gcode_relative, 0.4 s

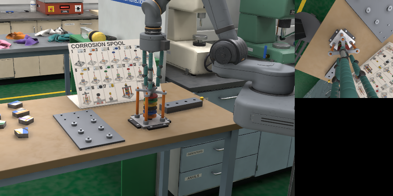R 518 -67 964, -1 0 -100, 73 68 0, 40. Camera -2 1298 1401, 34 -88 -32, -93 -37 3

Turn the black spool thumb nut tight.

G91 G1 X0.3 Y0.6 Z0.0 A0.1 B0.0 C-29.0 S21.3
